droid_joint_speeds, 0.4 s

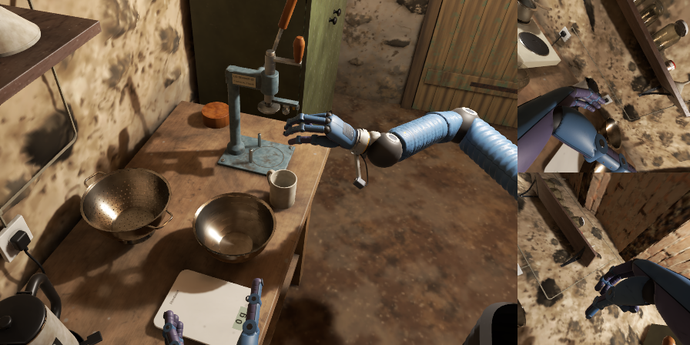R joints 84 62 -60 128 -7 -47 65, 765 -229 1191, 96 7 -26, 22 34 92, 33, tips 15 18 144, 23 65 142, 6 66 142, -9 32 70. L joints 62 34 1 120 49 -83 118, 736 307 1284, 56 -82 7, -79 -52 33, 116, tips 15 27 139, 23 -111 142, 6 -111 142, -11 -111 137. Torso joints 235. Camera 566 615 1864, 23 -70 -68, -95 -32 1

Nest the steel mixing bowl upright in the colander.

[0.27, -0.25, -0.40, -0.02, 0.48, -0.46, 0.28, 0.72, 0.000, 0.000, 0.000, 0.000, 0.000, 0.000, 0.000, 0.000, 0.000, 0.000, 0.000, 0.000, -0.01, 0.00, 0.00, 0.00, 0.00, 0.00, 0.00, 0.00, 0.000, 0.000, 0.000, 0.000, 0.000, 0.000, 0.000, 0.000, 0.000, 0.000, 0.000, 0.000, 0.003]
